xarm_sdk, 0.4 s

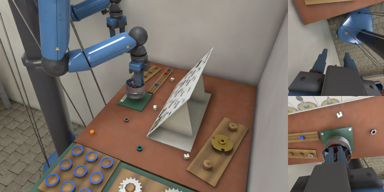R 312 -151 113, 3 5 -100, -56 -83 -5, 12. L 250 180 175, 2 0 -100, -86 -50 -1, 49. Base. Camera 170 -992 704, 15 77 -62, 98 -18 1
right.set_servo_cartesian([311.7, -151.4, 112.5, -176.9, 0.0, -33.8])
right.set_gripper_position(109)
left.set_servo_cartesian([250.4, 179.7, 175.2, -179.3, -0.5, -59.8])
left.set_gripper_position(441)
base.move(0.0, 0.0, 0.0)

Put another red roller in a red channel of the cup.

right.set_servo_cartesian([314.4, -150.6, 108.2, -176.5, 0.1, -32.5])
right.set_gripper_position(87)
left.set_servo_cartesian([250.8, 179.7, 175.1, -179.3, -0.5, -59.8])
base.move(0.2, 0.0, 0.0)
